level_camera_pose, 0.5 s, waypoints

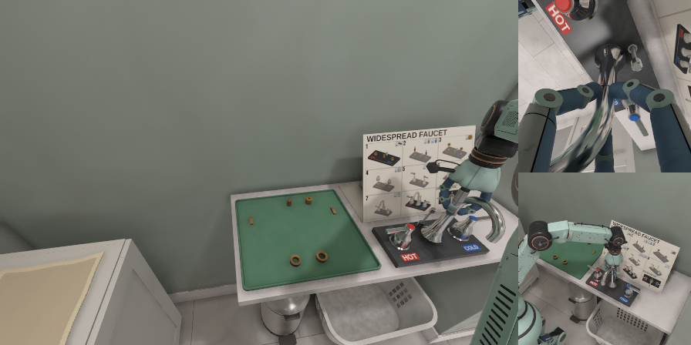R 528 445 391, 1 100 -9, 78 5 62, 13, tips 0 -12 145, 11 7 145, -16 9 145. Base. Camera 604, 0 63 78, 100 0 0
R632611348501600491578505562013t500500500i500500500m500500500 B500500500

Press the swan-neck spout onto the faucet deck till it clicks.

R632615348502600491578504562035t499532476i465478468m539476461
